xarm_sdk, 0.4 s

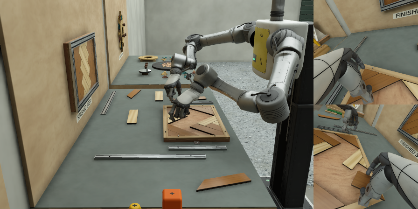R 560 13 70, -18 14 -97, 61 79 0, 26, tips 15 21 123, 17 78 124, 7 49 68, -11 47 60. L 571 308 82, 17 -15 -97, -71 -70 -2, 33, tips 14 -17 124, 16 -84 125, 7 -47 80, -11 -44 71. Base. Camera 662 1563 579, 0 -95 -32, -100 0 -2
right.set_servo_cartesian([559.7, 12.5, 70.0, -179.8, -13.0, 142.2])
right.set_gripper_position(215)
right.move_thumb(14.8, 21.2, 122.8)
right.move_index(16.8, 78.0, 124.1)
right.move_middle(7.1, 49.2, 67.5)
right.move_ring(-10.8, 46.5, 60.2)
left.set_servo_cartesian([570.6, 307.7, 81.8, -178.9, -13.0, -45.6])
left.set_gripper_position(270)
left.move_thumb(13.9, -16.7, 124.2)
left.move_index(16.3, -84.5, 125.1)
left.move_middle(6.8, -47.3, 80.1)
left.move_ring(-10.8, -43.6, 71.3)
base.move(0.0, 0.0, 0.0)

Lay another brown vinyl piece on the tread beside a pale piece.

right.set_servo_cartesian([581.7, 74.8, 48.7, -180.4, -12.1, 133.7])
right.set_gripper_position(89)
right.move_thumb(15.8, 33.5, 120.1)
right.move_index(18.9, 65.6, 120.0)
right.move_middle(7.1, 48.7, 67.9)
right.move_ring(-10.9, 46.5, 60.1)
left.set_servo_cartesian([570.5, 308.0, 81.8, -178.9, -13.0, -45.6])
left.set_gripper_position(272)
left.move_thumb(13.4, -16.7, 124.1)
left.move_index(16.4, -83.9, 124.7)
left.move_middle(6.9, -47.4, 79.4)
left.move_ring(-10.8, -43.6, 71.4)
